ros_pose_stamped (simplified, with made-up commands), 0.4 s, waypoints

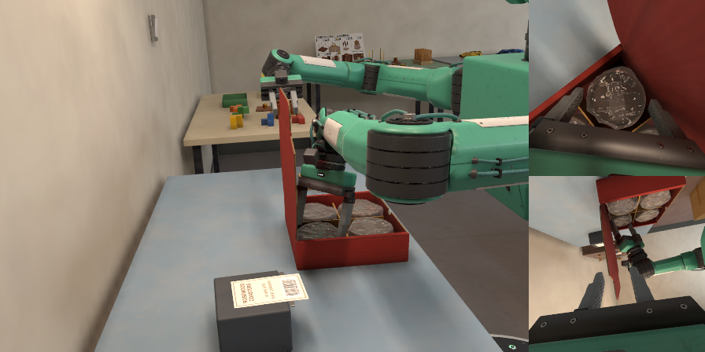R 561 -241 257, -2 91 -42, -100 -2 0, 40. L 523 57 66, 23 22 -95, 70 -72 0, 102. Base. Camera 645 960 492, -2 -95 -32, -100 4 -6
right_pose: {position: {x: 0.5606, y: -0.2405, z: 0.2567}, orientation: {x: -0.600, y: 0.591, z: 0.385, w: 0.376}}
right_gripper: {position: 0.0404}
left_pose: {position: {x: 0.5229, y: 0.0570, z: 0.0656}, orientation: {x: -0.915, y: -0.370, z: -0.147, w: 0.060}}
left_gripper: {position: 0.1023}
base: {forward: 0.0000, left: 0.0000, turn_left: 0.000}

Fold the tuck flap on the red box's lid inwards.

right_pose: {position: {x: 0.5603, y: -0.2407, z: 0.3379}, orientation: {x: -0.601, y: 0.591, z: 0.385, w: 0.376}}
left_pose: {position: {x: 0.5230, y: 0.0569, z: 0.1459}, orientation: {x: -0.916, y: -0.370, z: -0.147, w: 0.059}}
base: {forward: 0.0000, left: 0.0001, turn_left: 0.000}
